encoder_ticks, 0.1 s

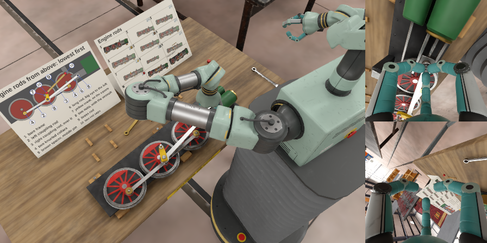R joints 64 88 -69 136 -136 44 105, 469 -313 211, 74 36 -57, -53 83 -16, 34, tips 0 -25 133, 22 13 133, -21 12 133. L joints 95 47 -108 138 -127 94 -51, 336 194 89, 0 1 -100, -41 -91 -1, 8, tips 0 12 132, 11 -5 132, -10 -6 132. Torso joints 371. Base. Camera -188 623 1071, 46 -28 -84, -52 -85 0
2772,3048,1261,3591,499,2546,3242,34,0,-25,133,22,13,133,-21,12,133,3128,2583,819,3622,603,3113,1473,8,0,12,132,11,-5,132,-10,-6,132,371,0,0,2048

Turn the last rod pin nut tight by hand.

2772,3048,1261,3591,500,2546,3242,34,0,-24,133,21,13,133,-21,13,133,3188,2569,739,3624,631,3038,1115,0,0,7,129,5,-3,129,-6,-2,129,371,0,0,2048
